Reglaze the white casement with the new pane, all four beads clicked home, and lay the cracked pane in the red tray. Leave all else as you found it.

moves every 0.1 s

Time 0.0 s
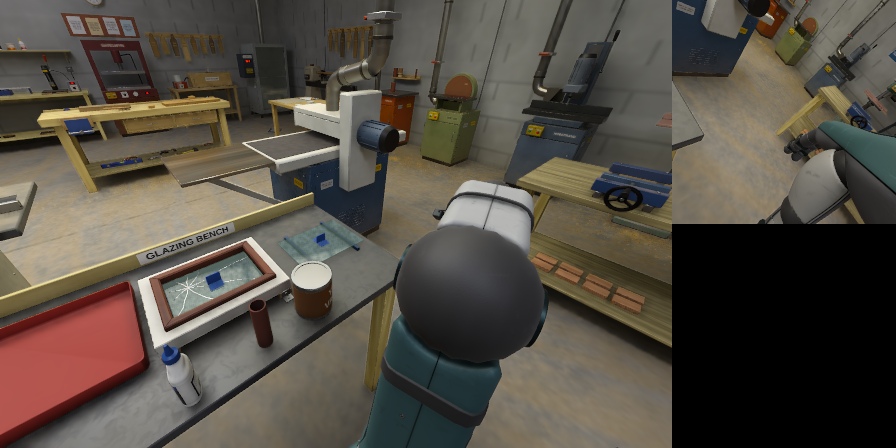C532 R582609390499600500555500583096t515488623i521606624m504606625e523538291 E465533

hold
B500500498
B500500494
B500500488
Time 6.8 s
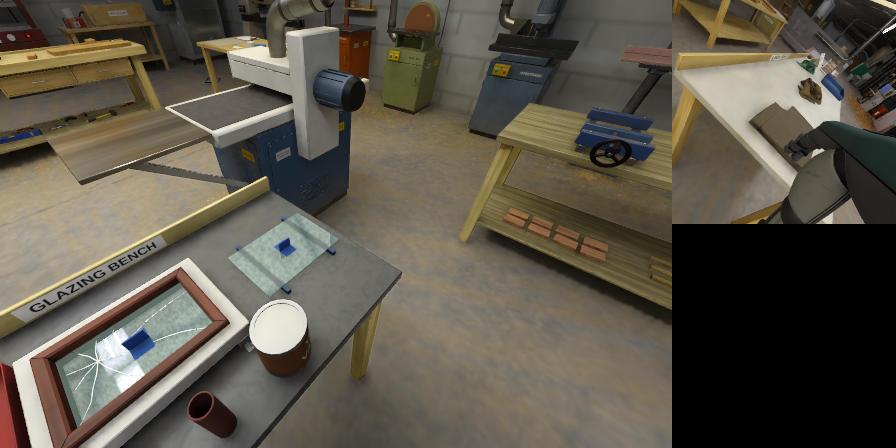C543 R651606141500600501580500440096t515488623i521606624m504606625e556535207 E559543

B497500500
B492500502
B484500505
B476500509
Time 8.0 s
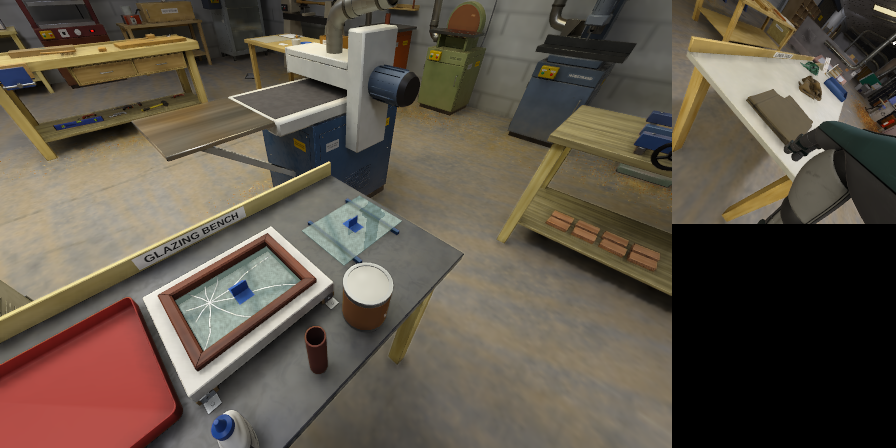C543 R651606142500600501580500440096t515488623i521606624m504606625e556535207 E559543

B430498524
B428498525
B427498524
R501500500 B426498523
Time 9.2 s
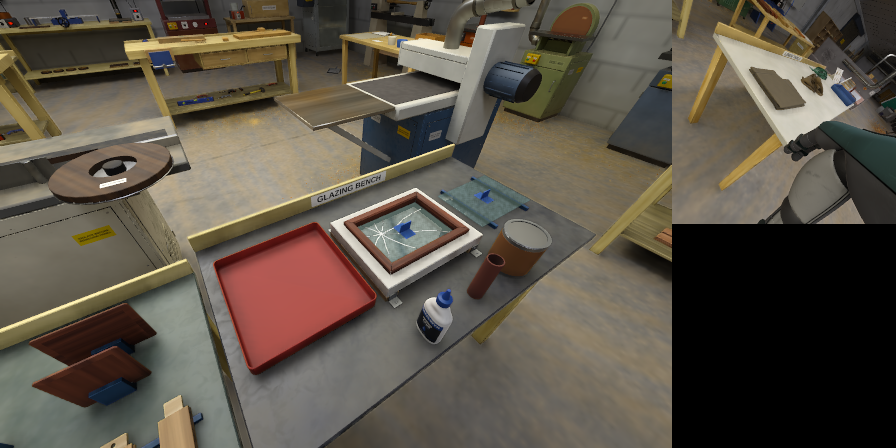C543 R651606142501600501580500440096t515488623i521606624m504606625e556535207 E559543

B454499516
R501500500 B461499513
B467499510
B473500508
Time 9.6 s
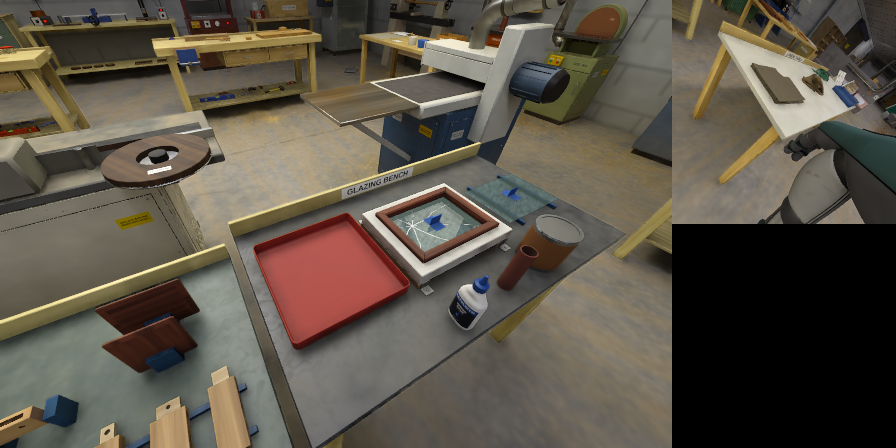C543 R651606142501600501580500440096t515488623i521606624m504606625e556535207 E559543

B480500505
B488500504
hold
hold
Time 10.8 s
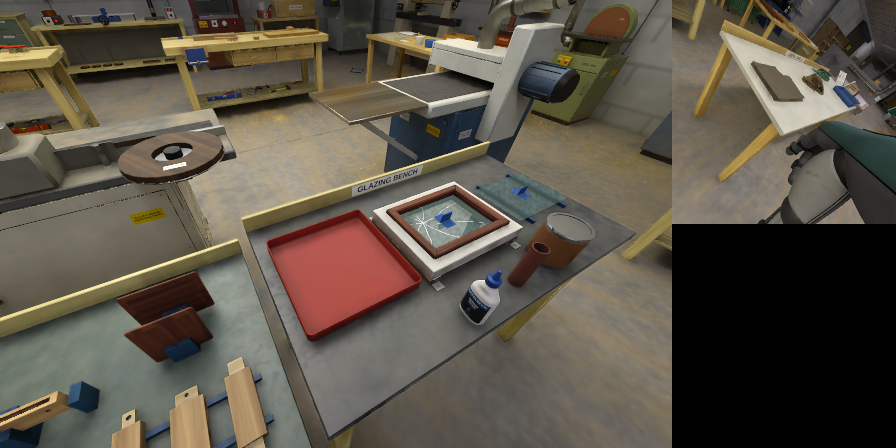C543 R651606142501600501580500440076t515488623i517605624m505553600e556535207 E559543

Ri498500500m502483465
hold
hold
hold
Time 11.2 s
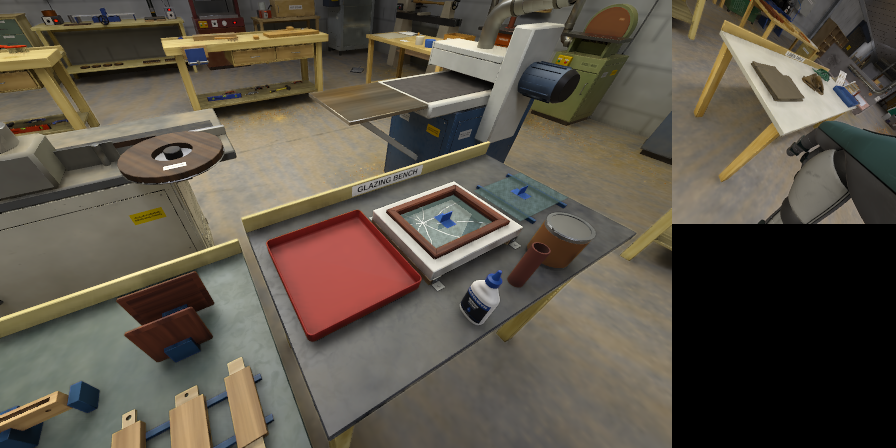C543 R651606142501600501580500440071t515488623i516605624m506543575e556535207 E559543

R504500504500499500500t500511501i500489501
R509499511501498499500
R517498521501497499500t500514501i500486501
R525498531502495498500t500512500i500487500
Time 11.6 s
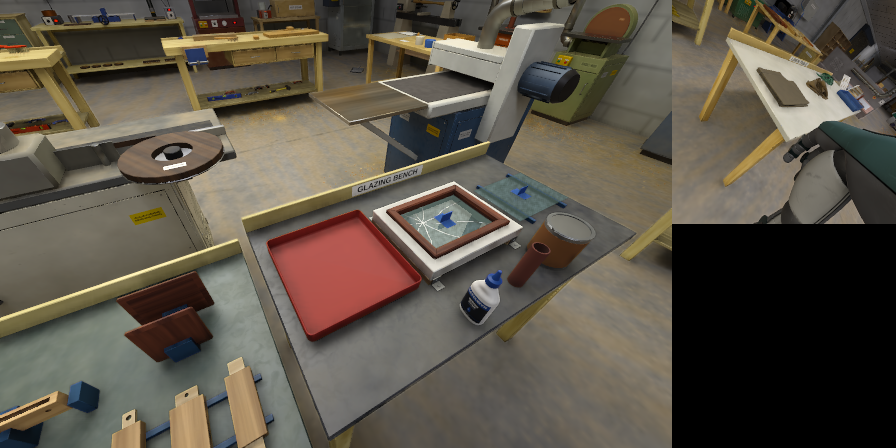C543 R656605148502600502582500443050t515502625i516591625m506543575e556535207 E559543

R531498538503494498500t500512500i500487500
R534497543503494497500t500512500i500489500
R533497545503493497500t500511500i500495500
R532497547503493497500t500508500i500495500
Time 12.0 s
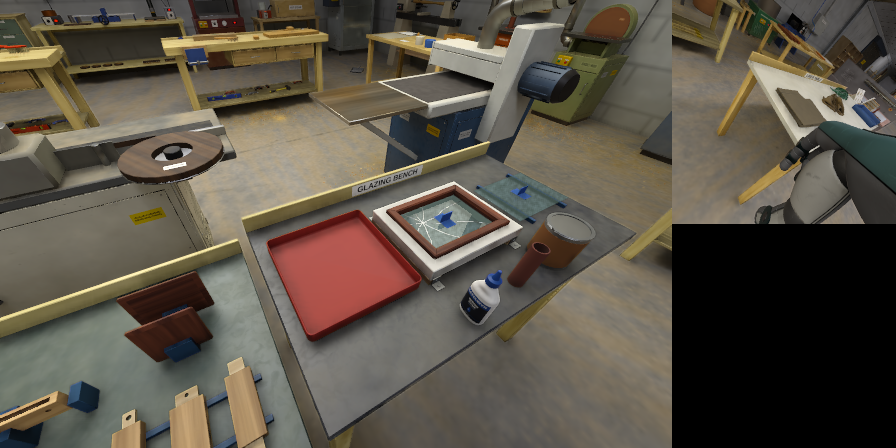C543 R670604165505600506587499451030t515516625i516578625m506543575e560536207 E559543

R530498549504493498500t500502500i500496500
R527497551504493498500t500502500
R524498552504494498500t500507499i500492499m500500499
R523497553504494497500t500502500i500499500m500501500
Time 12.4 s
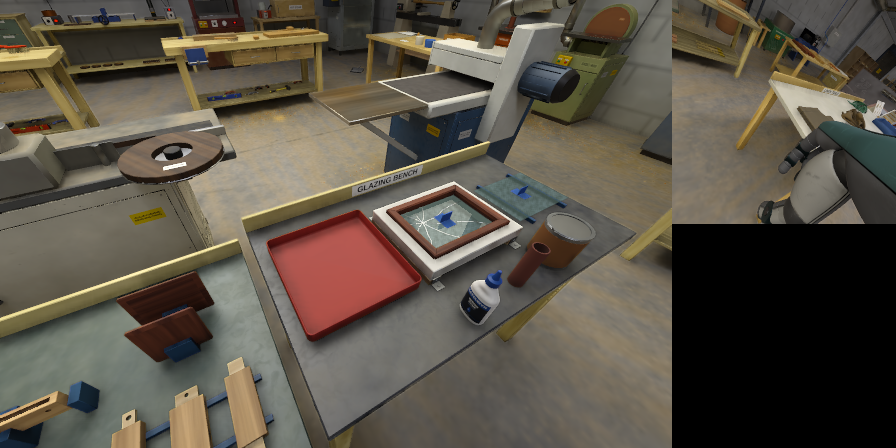C543 R681603186506599512591499459021t515521624i516571625m506543574e564536208 E559543

R521498554504493498500
R519498554504493498500
R516498555504494498500
R513497556504494499500t500499500m500499500
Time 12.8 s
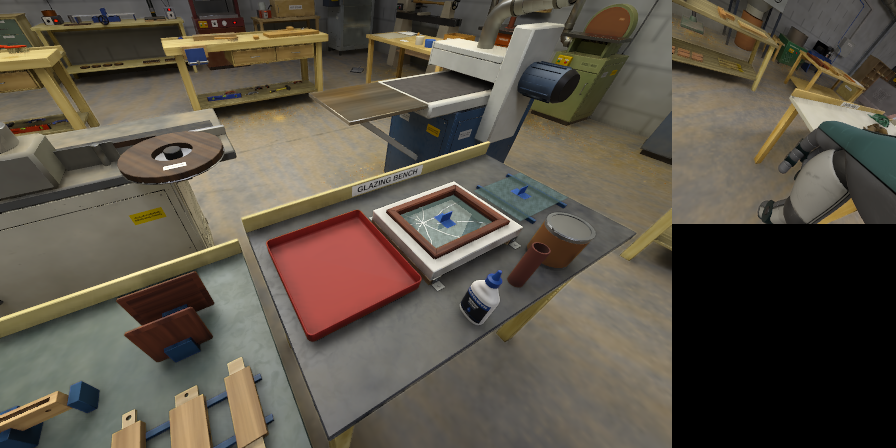C543 R688602208507598518595499468024t515520625i516574625m506544574e568537211 E559543

R510498556504493499500
R508499556504493499500
R507498557504494499500
R505498557504494499500
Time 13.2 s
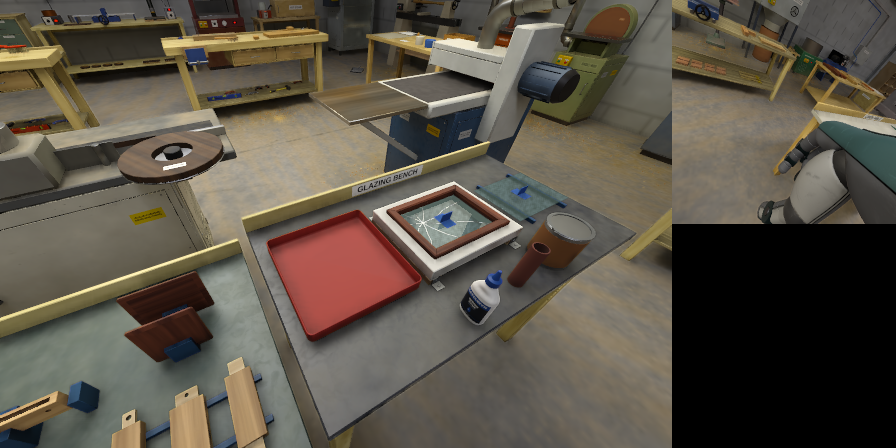C543 R691602231506597523597499477024t515519624i516574625m506543574e572538214 E559543

R503498557504494499500
R500498557504494500500
R496499557504494500500
R494499557504494500500
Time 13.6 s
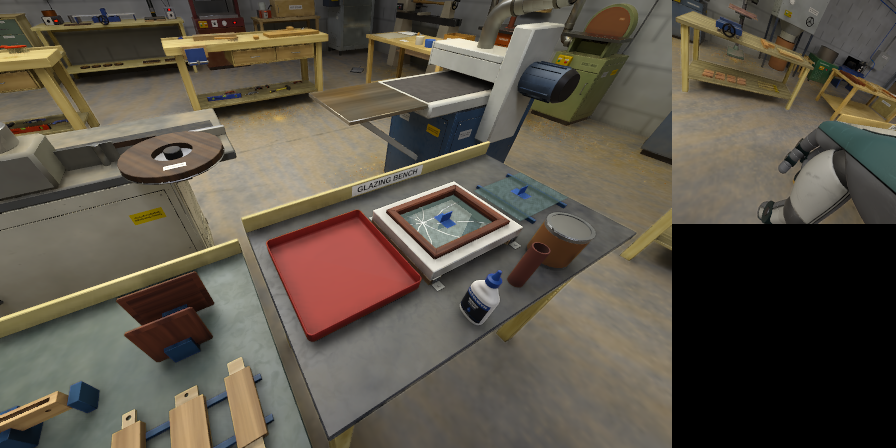C543 R691601251504596528599500485024t515519624i516574625m506543574e574539219 E559543

R492498556504494500500
R491498556504494500500
R489499556504494500500
R487499555504494501500
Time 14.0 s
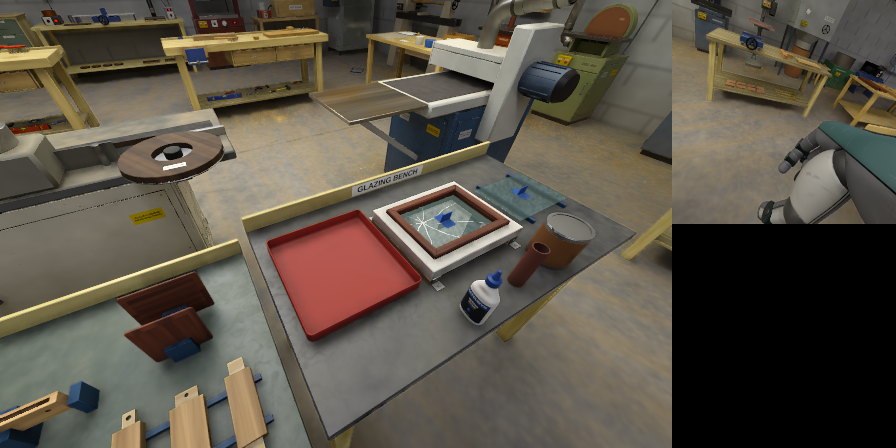C543 R687600278501594534600501495024t515519624i516574625m506543574e576540224 E559543

R484498555504494501500
R482499554504494501500
R479498552504494501500
R477499551504494501500
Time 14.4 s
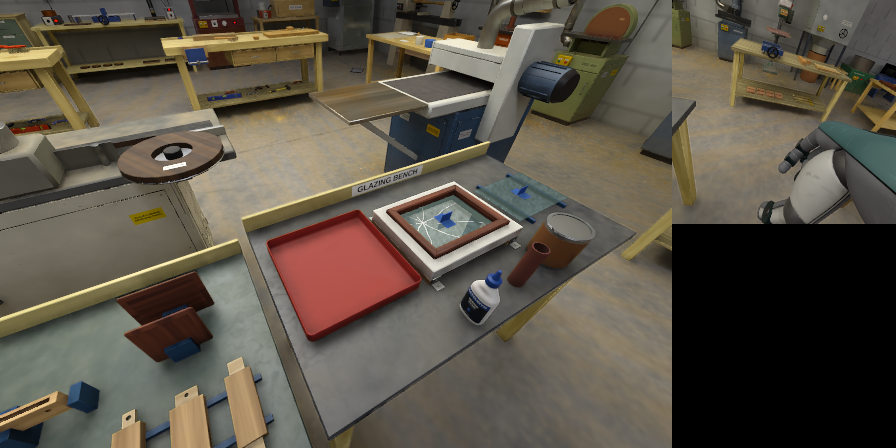C543 R679600299496592539600503504024t515519624i516574625m506543574e577541229 E559543

R476499551504494501500
R475499551504494501500
R473499550503494502500
R471499548503494502500
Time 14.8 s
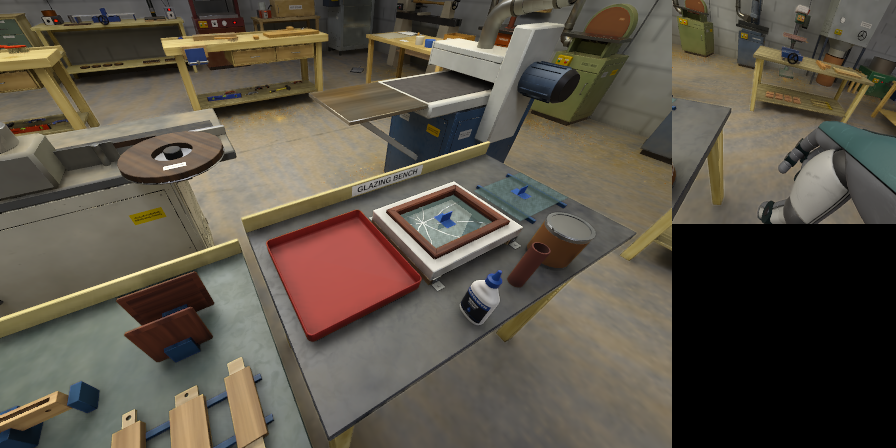C543 R669599320491590542599504513024t515519624i516574625m506543574e576543235 E559543

R468499547503494502500
R466499545504494502500
R465500544504494502500
R464500543503494502500
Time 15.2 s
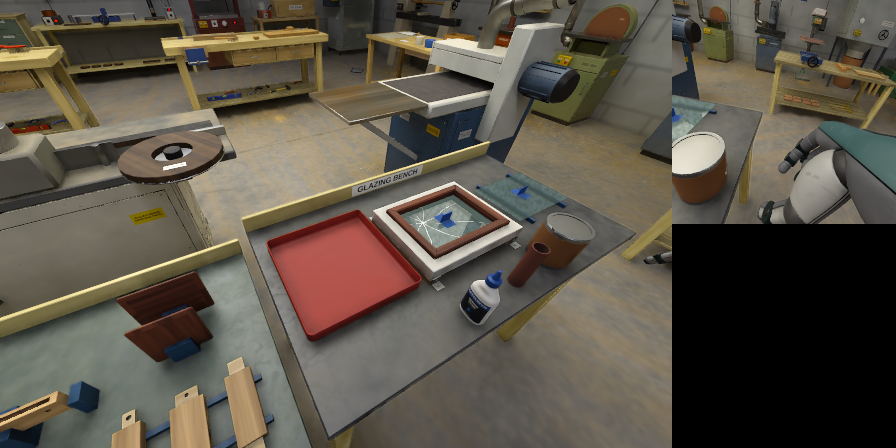C543 R654599339485588545597506522024t515519624i516574625m506543574e575544241 E559543

R463499542503494502500
R461499542503494502500
R459500540503495503500
R458500538503495503500
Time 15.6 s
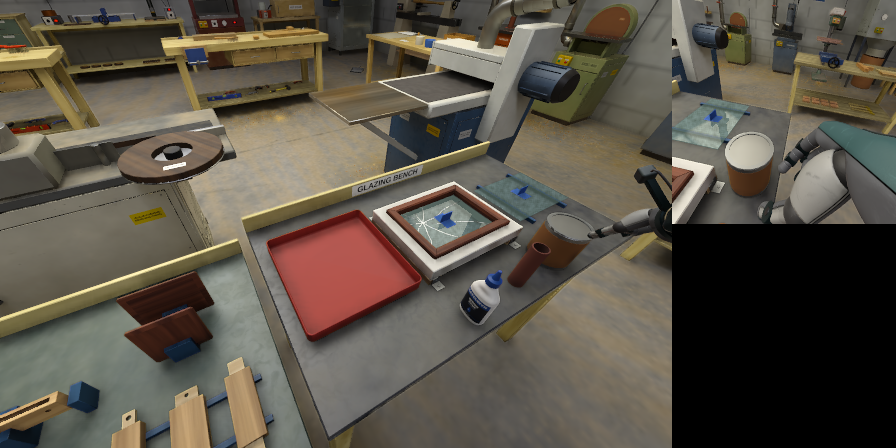C543 R638599356478585547595509530024t515519624i516574625m506543574e572546247 E559543

R456499535503494502500
R455499533503494502500
R454499532503494503500
R454500532502495503500
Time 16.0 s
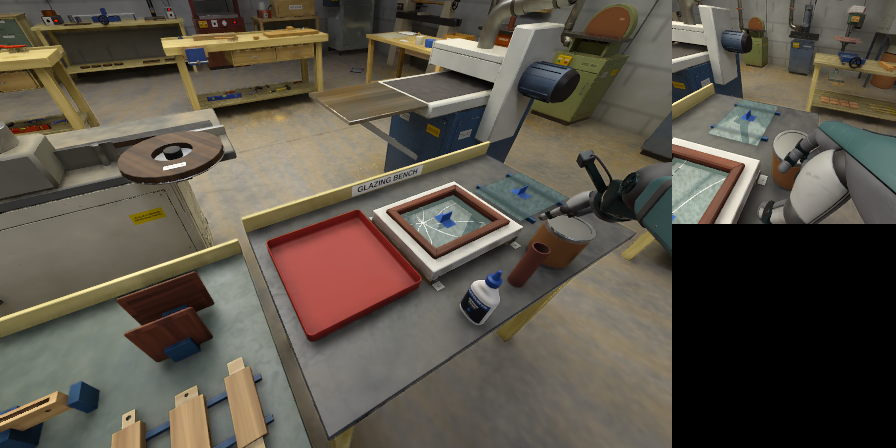C543 R619598370471583548592510538024t515519624i516574625m506543574e568547252 E559543

R453500531502494503500
R452500529502494503500
R450500526502494503500
R449499524502495503500
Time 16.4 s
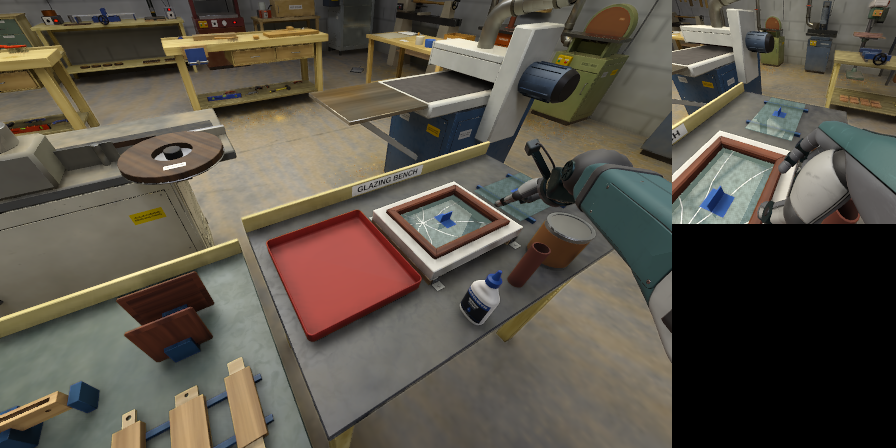C543 R599598381464580547588513546024t515519624i516574625m506543574e564549257 E559543

R449499521502495503500
R448500519502495503500
R447500519502494503500
R447501518502494503500
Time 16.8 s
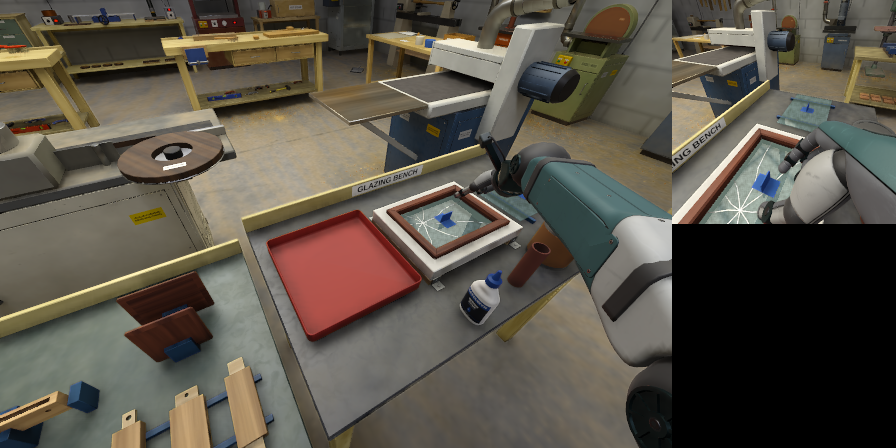C543 R577598390456577546583515553024t515519624i516574625m506543574e559550261 E559543

R448507517501495503500
R451516516501495503500
R463531513501497503500
R476543508501498502500
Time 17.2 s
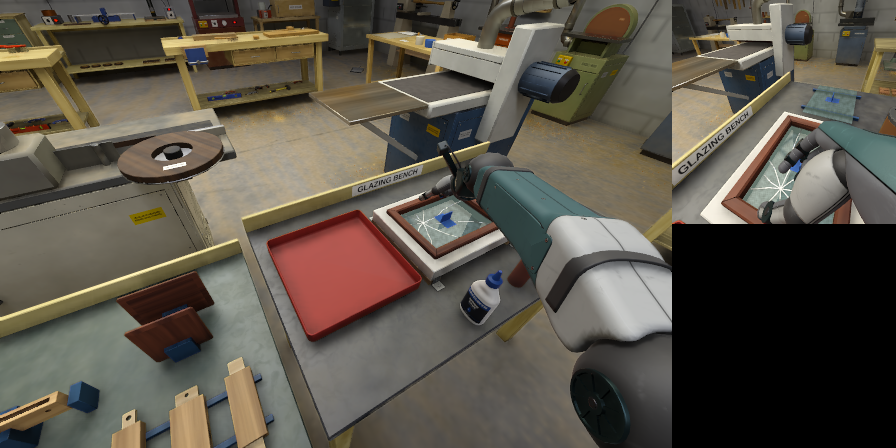C543 R560608395451575544579518558024t515519624i516574625m506543574e554553265 E559543

R489548503
R496544501
R499534500
R500521500
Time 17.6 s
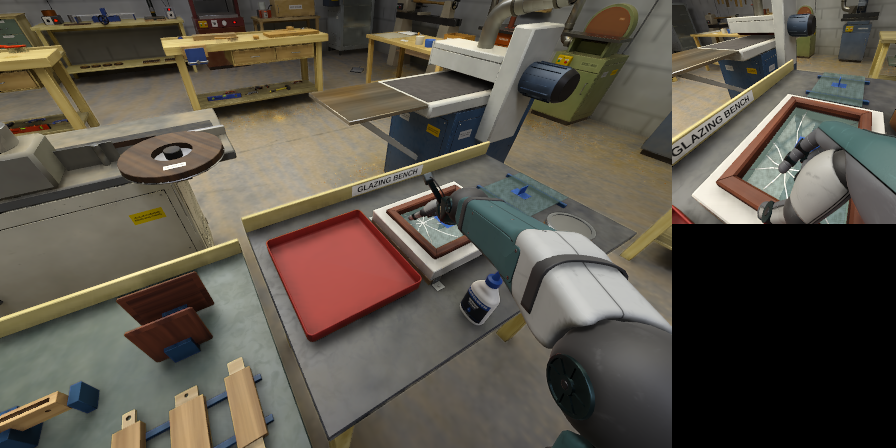C543 R557624396450575544579518559024t515519624i516574625m506543574e553556269 E559543

R500509499
hold
hold
R501500500
hold
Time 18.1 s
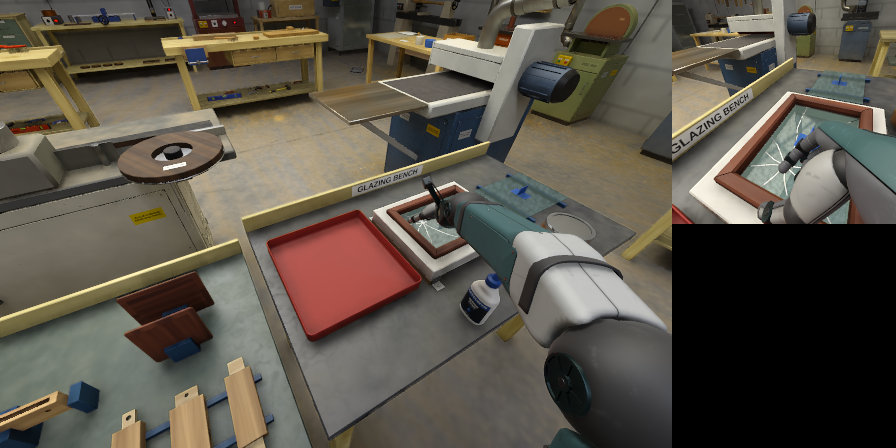C543 R557626396450575544579518559024t515519624i516574625m506543574e553556270 E559543

hold
R499503500t500504500i500497500
R498509499t501513498i501488498m500500498
R498517499t500506499i500495499m500500499
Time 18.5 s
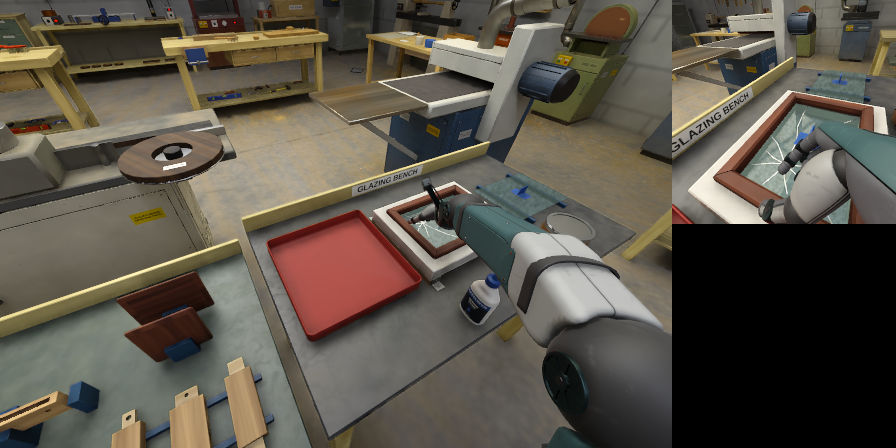C543 R557628396450575544579518559017t515524624i516569625m506543574e553557270 E559543

R497521499t500498500i499502500m500501500
R498521499m500500501
R499519499501500500500m500500501
R500515499
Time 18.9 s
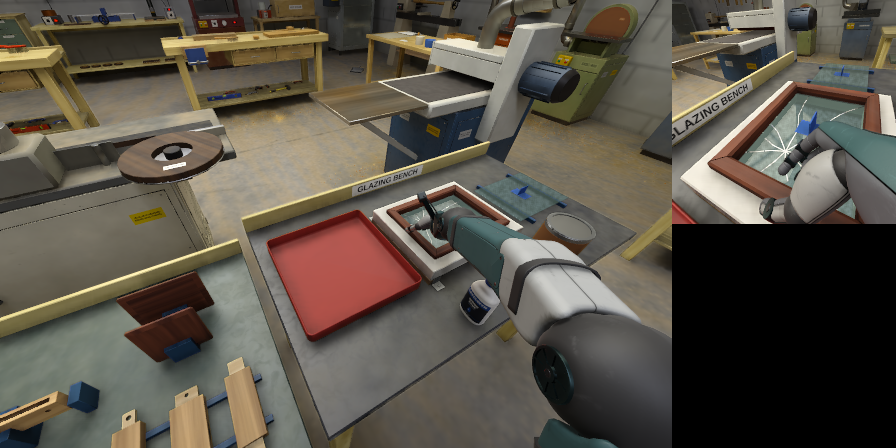C543 R556636396450574544579518559019t515523624i515571625m506543574e553559272 E559543

R500511500500500500500
R500506500
hold
hold
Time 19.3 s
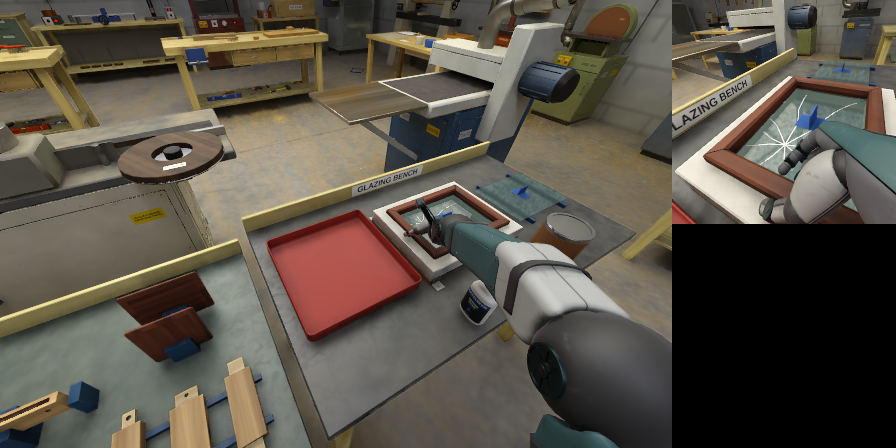C543 R556639396450574544579518559020t515522624i515571625m506543574e553560273 E559543

Rt500505500i500496500
hold
hold
Rt499504500i500496500
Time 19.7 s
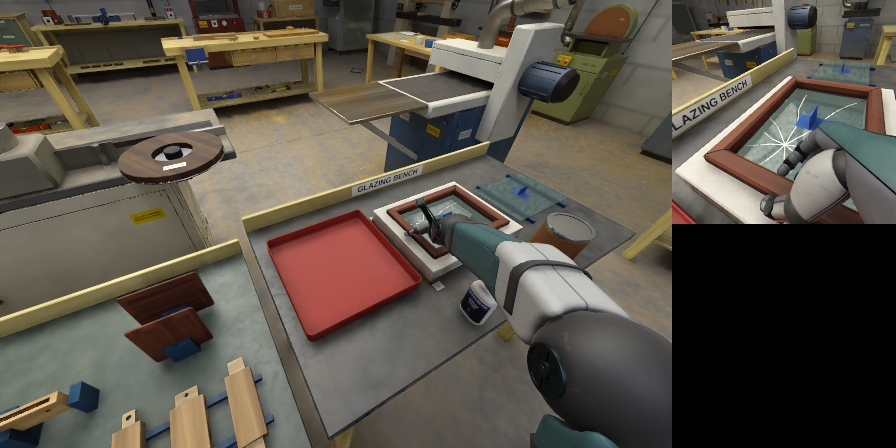C543 R556639396450574544579518559015t516526624i515568625m506543574e553560273 E559543

Rt499504500
Rt499499500i500496500
Rt499499500i500496500
Ri500498500
Rt501515496i502489496m500500499
Rt502529490i504477490m500500497
Rt504538484i506468484
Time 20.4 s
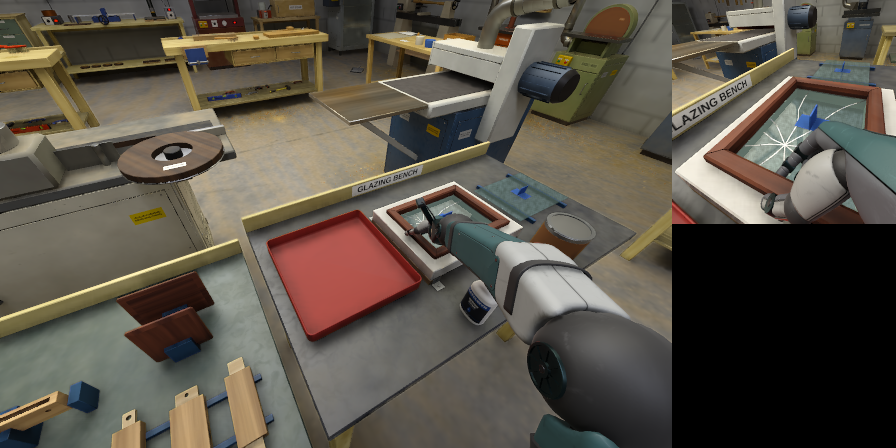C543 R556639396450574544579518559010t516528624i516562624m507543573e553560273 E559543

R500499500t503533486i505472487m500500497
R500498500t502526490i504478491m500500497
R500496500t500519494i502485495m500500497
R501493500t501520493i503483494m500500497
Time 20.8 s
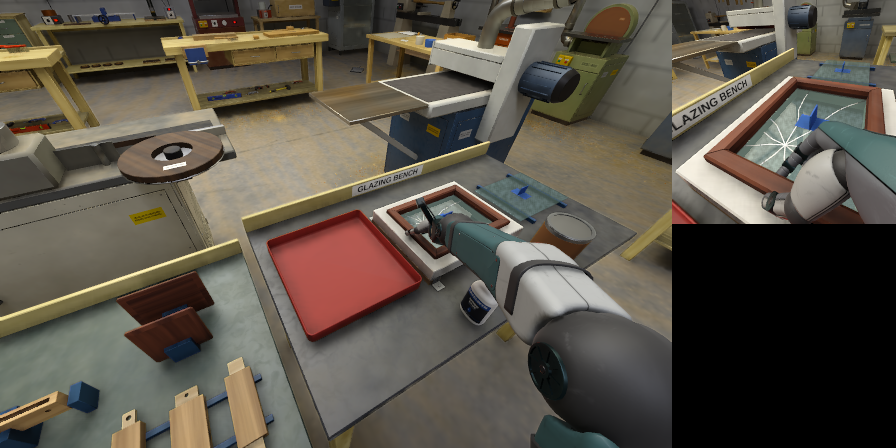C543 R556639395450574544579518559009t515528624i515563625m507544569e553560273 E559543

R500492500t502524492i504479492m500500497
R500490500t503528490i504476490m500500497
R500493500t502530488i504472488m500500497
R499494501t502529489i505473489m500500497
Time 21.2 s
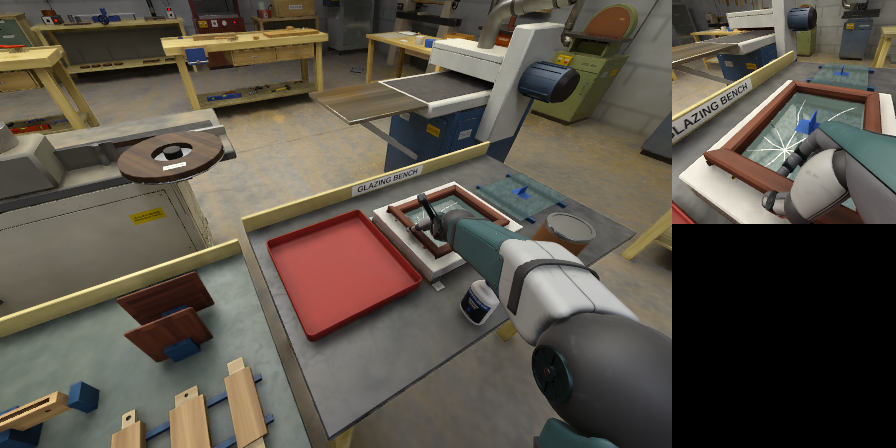C543 R557636395450574544579518559008t516530624i515563625m507544565e553559272 E559543

R499494500t501521493i504480493m500500497
R499494500t500515495i502485495m500501498
R500494500
R500493499i502485495
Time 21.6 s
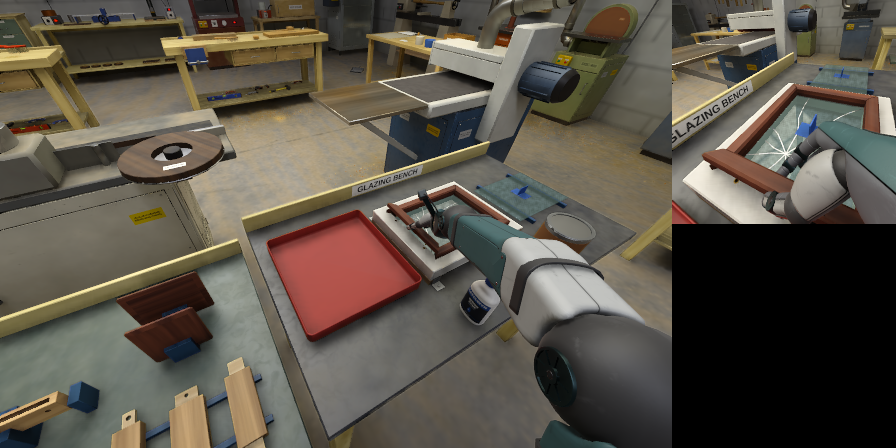C543 R556633396450574544579518559009t516529624i515563625m507545562e553558272 E559543

R499495499
hold
hold
hold
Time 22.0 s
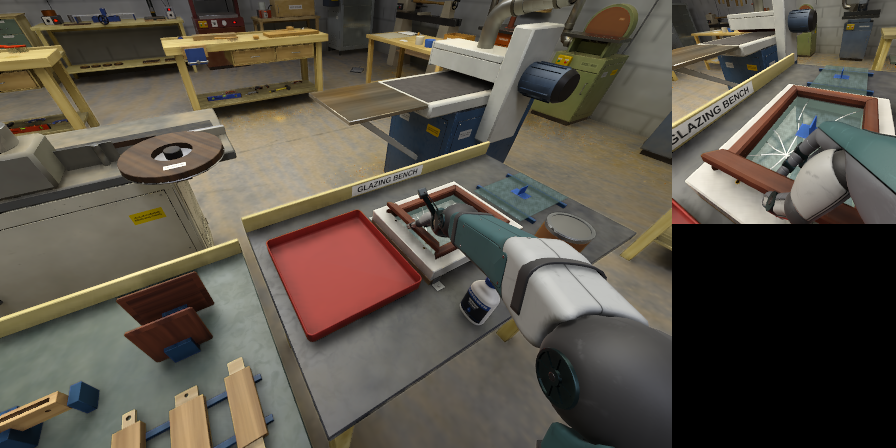C543 R556632396450574544579518559009t516530624i515564625m507545562e553558271 E559543

R497500498501501501500
R495501496502502502500
R492502494502503504500
R491503494502503504500
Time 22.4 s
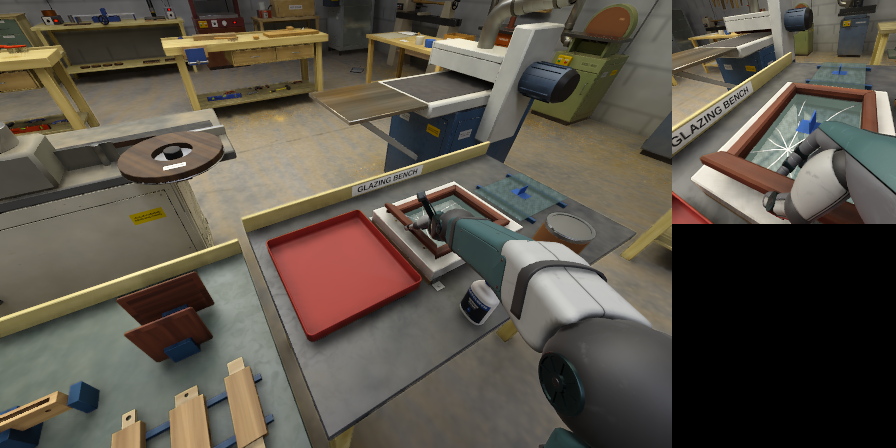C543 R554633394448571547580520557009t516530624i515564625m507545562e552557270 E559543

R492505495502502503500
R495507497
R498507499
R499507499t501511497i502488496
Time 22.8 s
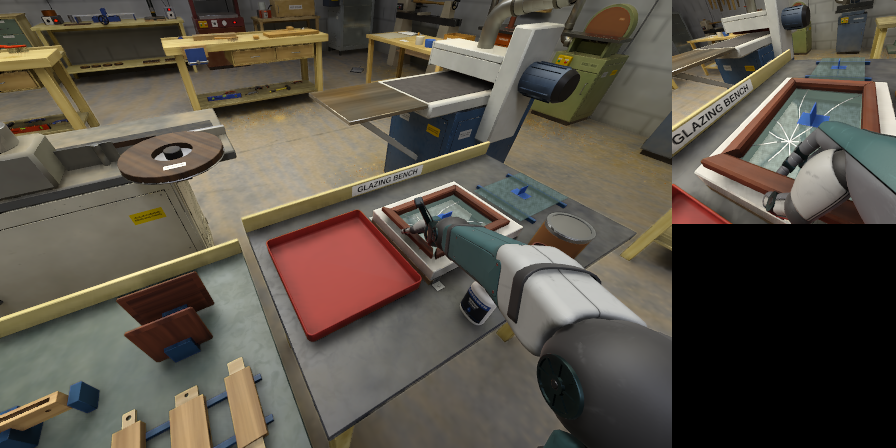C543 R552636393447569549580521557009t516530624i515564625m507545562e552556270 E559543

R499504500t500504499i500496499
Rt500499500i500501500
Rt500497500i500503500
Rt500495500i500505500
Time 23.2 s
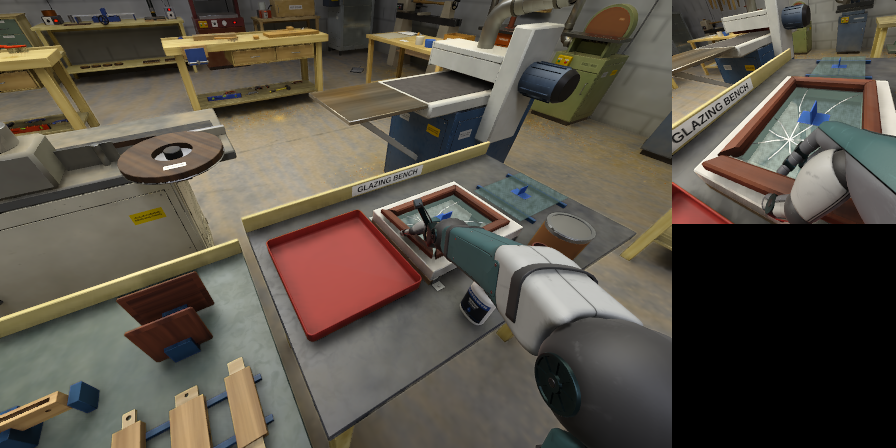C543 R552636393447569549580521557013t515527624i515566625m507545562e552557270 E559543

Rt500491500i500509500m500499505
Rm500498507
Rt500496500i500504500m500498507
Rm499500506
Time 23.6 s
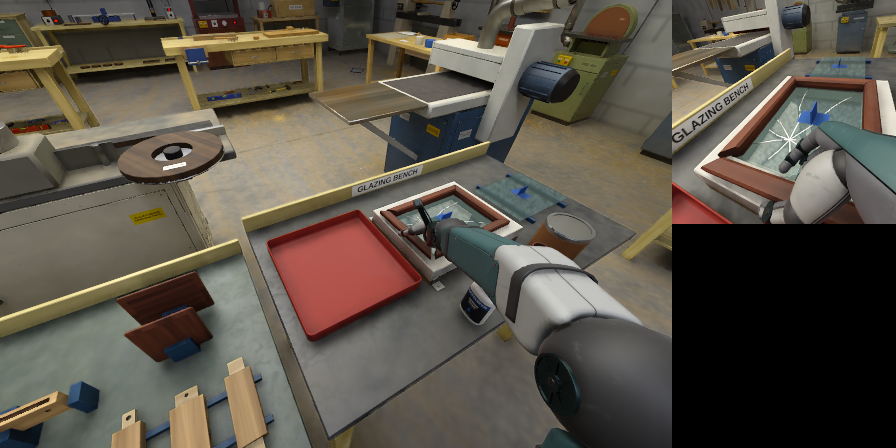C543 R552637393447569549580521557024t515520624i515574625m507542570e552557270 E559543

Rt500500501m499501505
hold
hold
R500493500
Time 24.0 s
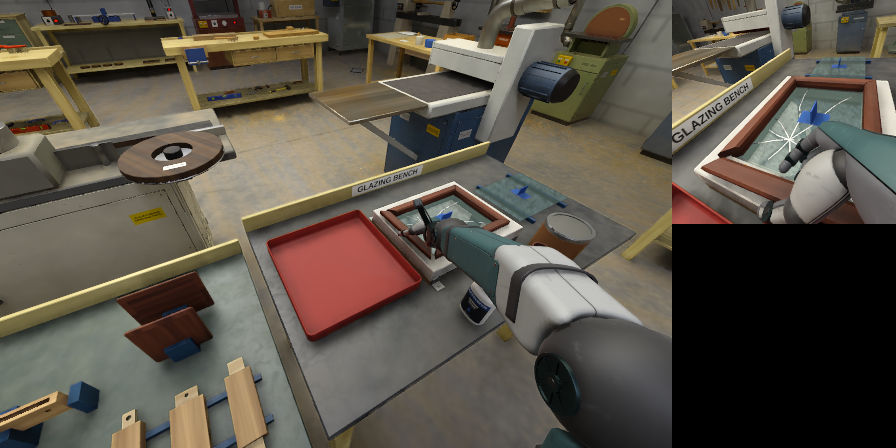C543 R552636393447569549580521557024t515519625i515574625m506543574e552557270 E559543

R500485500
R500473499
R500467499
R500470500
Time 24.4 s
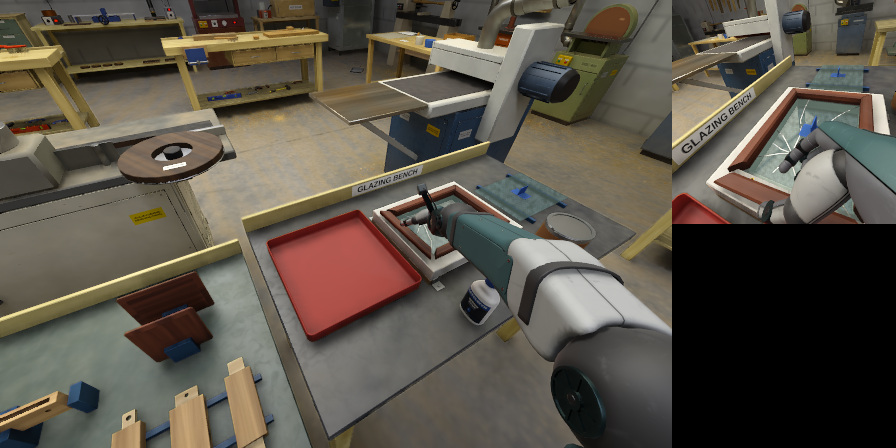C543 R552625393447569549580521557024t515520625i515574625m506543574e551554267 E559543

R500480500
R500490500
hold
hold
hold
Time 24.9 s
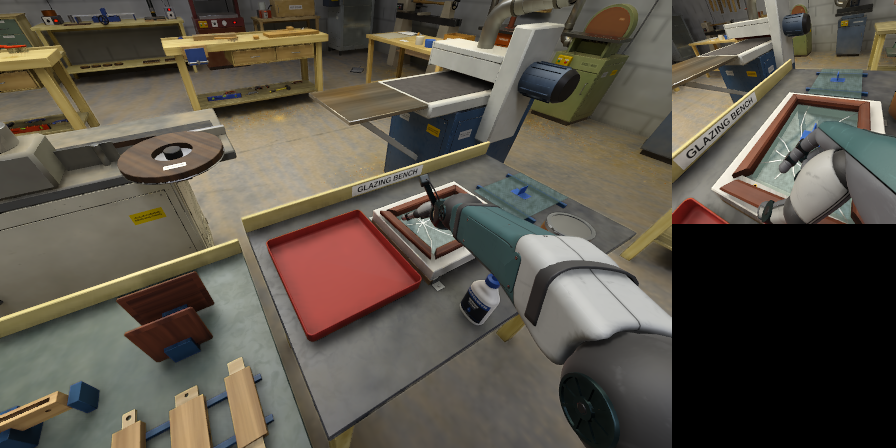C543 R552621393447569549580521557024t515520625i515574625m506543574e551552265 E559543

R499501500500500500500 B504500504
B516500516
B532501534
R500501501 B546502549
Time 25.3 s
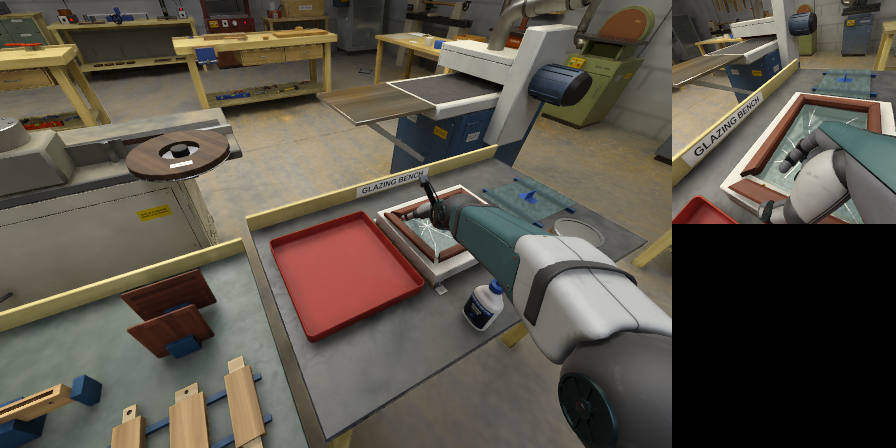C543 R552621393447569549580521557024t515520625i515574625m506543574e551553266 E559543

B553503557
B553503556
R500500500500500500500 B546502548
B533501534
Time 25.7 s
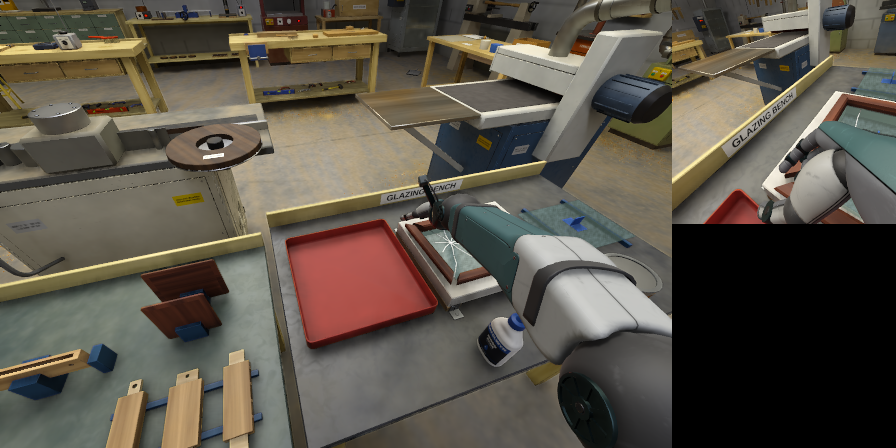C543 R551621393447569549579521557024t515520625i515574625m506543574e551552265 E559543

B516500517
R499498499
R500498499
hold
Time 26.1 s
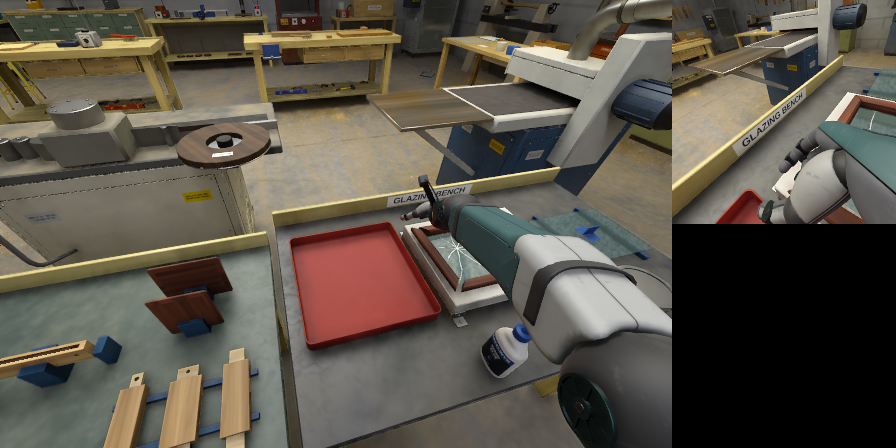C543 R551621393447569549580521557024t515520625i515574625m506543574e551552265 E559543

hold
hold
R506500499500501499500
R515501499501501499500
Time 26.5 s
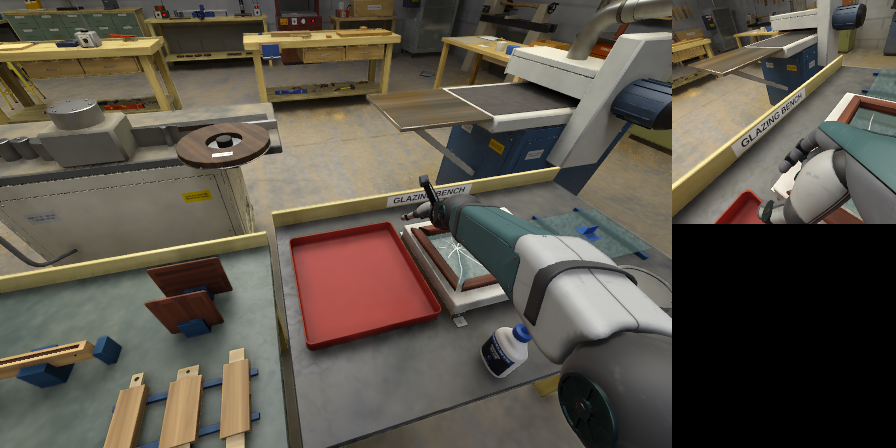C543 R552621393447569549580521557024t515520625i515574625m506543574e551552265 E559543

R529503498502502497500
R541504497502503496500
R551505497502504496500
R556505497502505495500
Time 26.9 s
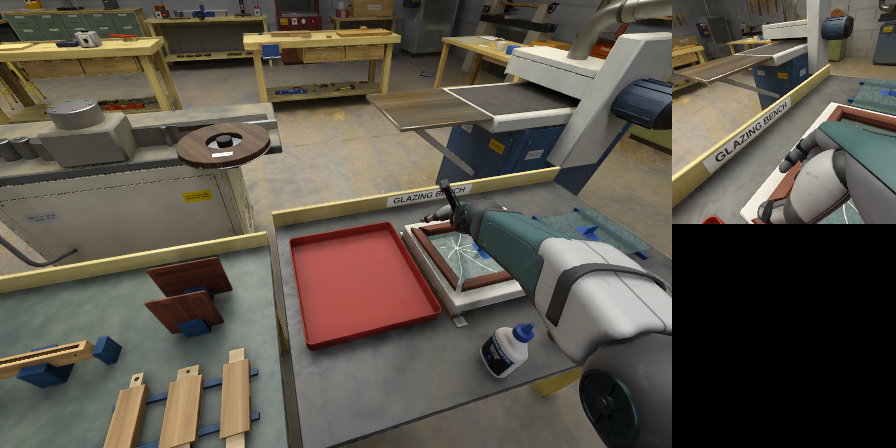C543 R568623392453570553583515553024t515520625i515574625m506543574e556553265 E559543

R557505496502505494500
R558505496502505494500
R558505496502505494500
R559505497502505494500
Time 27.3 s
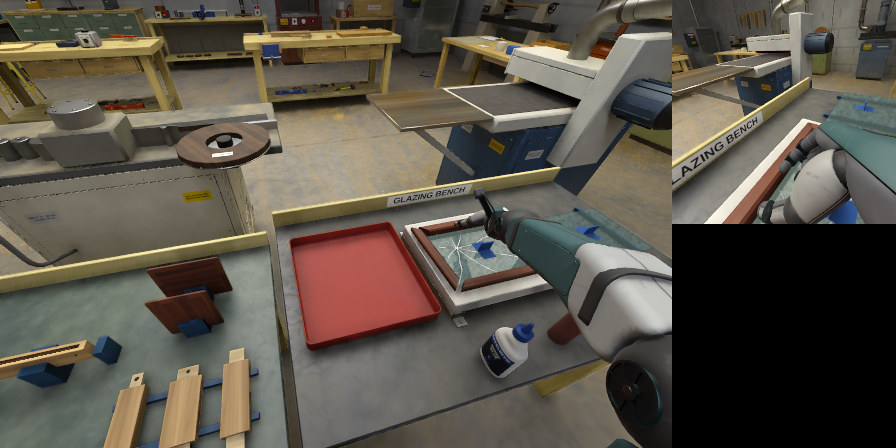C543 R592625391463572558588507548024t515520625i515574625m506543574e563555266 E559543

R558505496502505494500
R558506496501505494500
R558505496501504494500
R558505496501504493500
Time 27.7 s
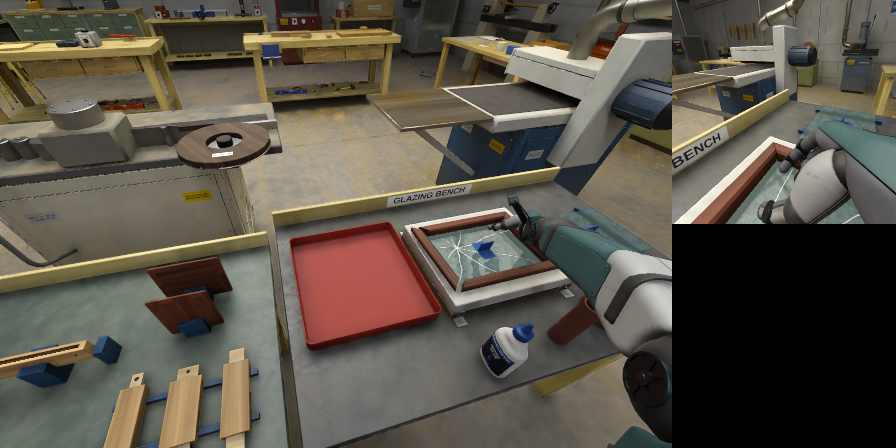C543 R616627390473574561591498542024t515520625i515574625m506543574e572560268 E559543

R554505496501504494500
R548504497501504495500
R535503497501503496500
R522502498500501497500
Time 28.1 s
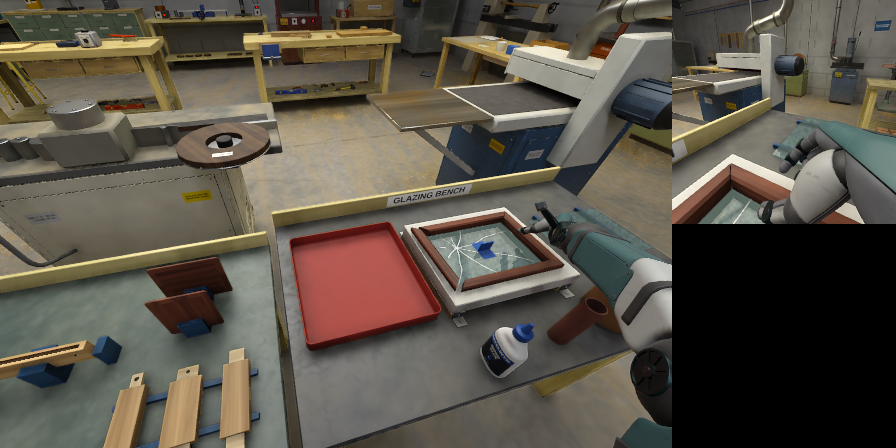C543 R636629389482575563592491538024t515520625i515574625m506543574e579565270 E559543

R511500498
R505500499
hold
R500500500501500500500
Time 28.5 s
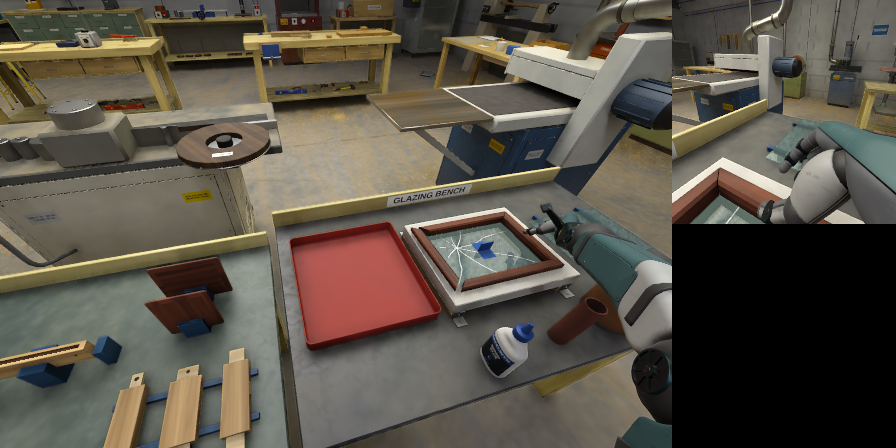C543 R639630389483576563592490537024t515520625i515574625m506543574e581567271 E559543

hold
hold
R500504499t500501500
R500510499t501508499i501493499
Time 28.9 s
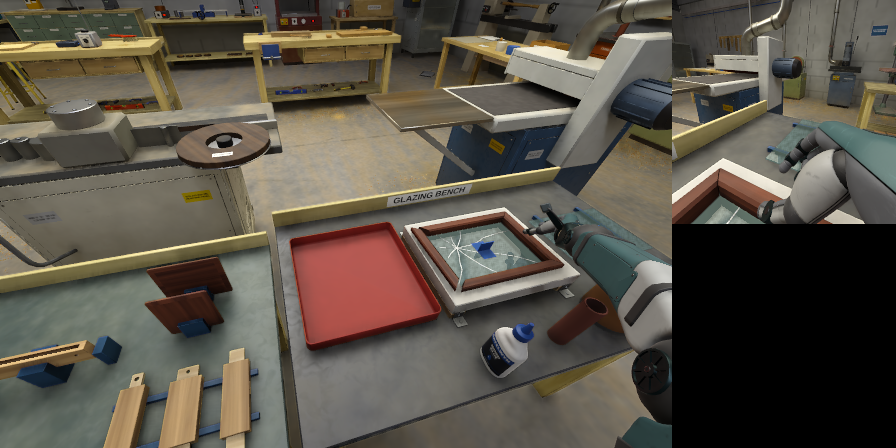C543 R639630389483575564592489537024t515520625i515574625m506543574e581567271 E559543

R500515500t500502500i500497500
R500517500t501510498i501491499m500500499
R499517500t499498500i499501500m500500501
R499513500
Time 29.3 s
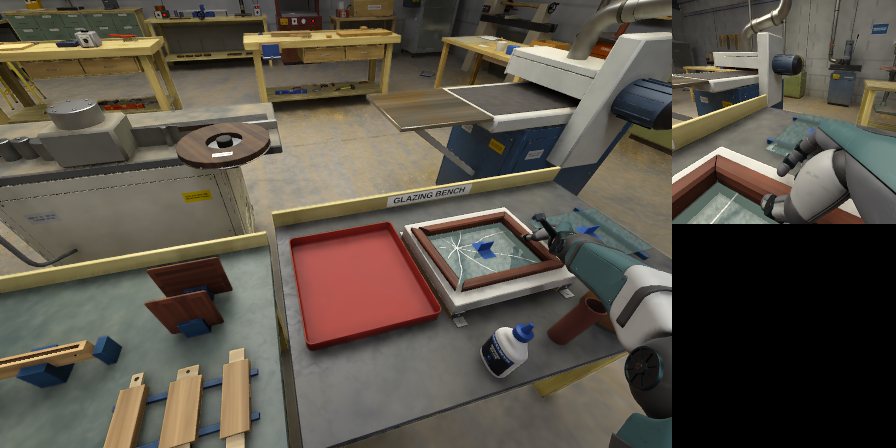C543 R639637389483575564592489537014t516527624i516568625m506543573e581569272 E559543

R500507500m500500501
R500502499499500500500
R500500499
Rt500505500i500497500
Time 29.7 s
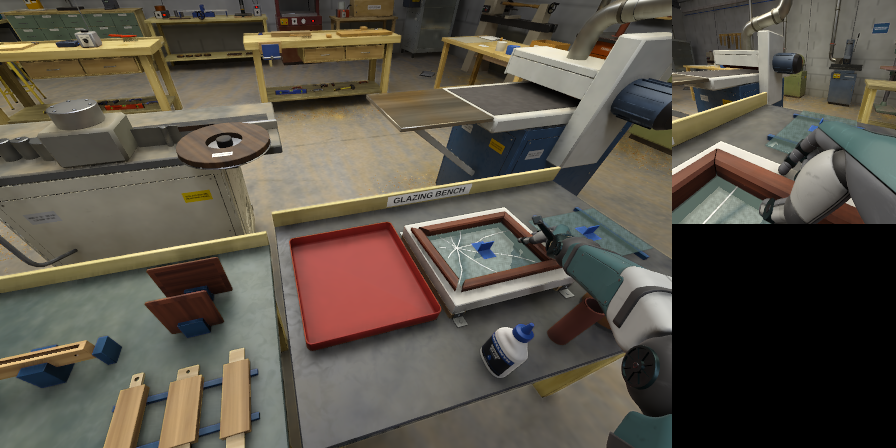C543 R639639389483576563592489537020t515522624i515571625m506543574e582569272 E559543

hold
Rt500505500i500496500
Rt500504500i500496500
Rt500504500i500496500
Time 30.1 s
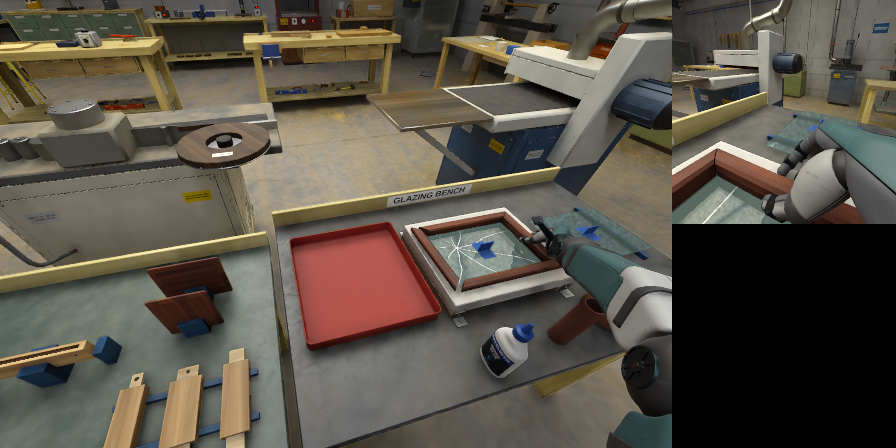C543 R639639389483576563592490537013t515527624i515568625m506543574e582569272 E559543

Rt500499500i500496500
Ri500496500
Ri500496500
Ri500495500
Rt500501500i499499500
Rt501515497i501487496m500500498
